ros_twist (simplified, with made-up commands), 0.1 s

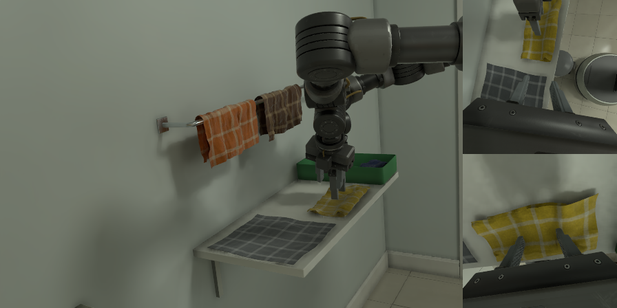R 606 -51 853, 2 0 -100, 9 -100 0, 63. L 542 146 955, 24 -42 -87, -96 -1 -27, 42. Base. Camera 41 1253 1339, 57 -79 -23, -82 -56 -12

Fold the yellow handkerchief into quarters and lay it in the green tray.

right_twist: {linear: {x: -0.002, y: 0.001, z: -0.036}, angular: {x: -0.03, y: 0.05, z: 0.01}}
right_gripper: {position: 0.063}
left_twist: {linear: {x: 0.000, y: 0.000, z: 0.000}, angular: {x: 0.00, y: 0.00, z: 0.00}}
left_gripper: {position: 0.042}
cmd_vel: {linear: {x: 0.000, y: 0.000}, angular: {z: 0.00}}
